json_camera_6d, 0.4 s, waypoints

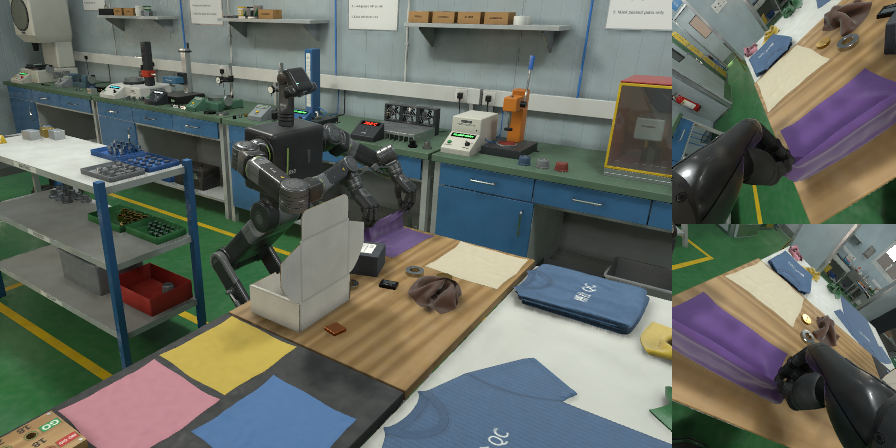R 120 -2 2061, -2 93 38, 76 26 -59, 0, tips 16 49 121, 23 56 126, 3 55 125, -13 50 122, -28 51 109. L 266 -62 2216, -2 92 38, -76 -26 60, 0, tips 12 -43 124, 21 -48 125, 1 -51 125, -13 -47 122, -28 -49 109. Base. Camera 1659, 1 -93 -36
{"right": {"position": [0.120, -0.002, 2.061], "rotation": [0.649, -0.273, 0.710, 0.760, 0.262, -0.595], "gripper": 0.000, "thumb": [0.016, 0.049, 0.121], "index": [0.023, 0.056, 0.126], "middle": [0.003, 0.055, 0.125], "ring": [-0.013, 0.050, 0.122], "little": [-0.028, 0.051, 0.109]}, "left": {"position": [0.266, -0.062, 2.216], "rotation": [-0.651, 0.275, -0.707, -0.759, -0.264, 0.596], "gripper": 0.000, "thumb": [0.012, -0.043, 0.124], "index": [0.021, -0.048, 0.125], "middle": [0.001, -0.051, 0.125], "ring": [-0.013, -0.047, 0.122], "little": [-0.028, -0.049, 0.109]}, "base": [0.000, 0.000, 0.000]}

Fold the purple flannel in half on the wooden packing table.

{"right": {"position": [0.145, 0.006, 2.041], "rotation": [0.650, -0.277, 0.708, 0.760, 0.243, -0.603], "gripper": 0.000, "thumb": [0.021, 0.078, 0.102], "index": [0.019, 0.033, 0.114], "middle": [0.005, 0.044, 0.119], "ring": [-0.013, 0.050, 0.122], "little": [-0.028, 0.052, 0.109]}, "left": {"position": [0.290, -0.054, 2.197], "rotation": [-0.651, 0.271, -0.709, -0.759, -0.246, 0.603], "gripper": 0.000, "thumb": [0.021, -0.083, 0.099], "index": [0.017, -0.024, 0.111], "middle": [0.005, -0.039, 0.119], "ring": [-0.013, -0.046, 0.122], "little": [-0.028, -0.050, 0.109]}, "base": [0.000, 0.000, 0.000]}
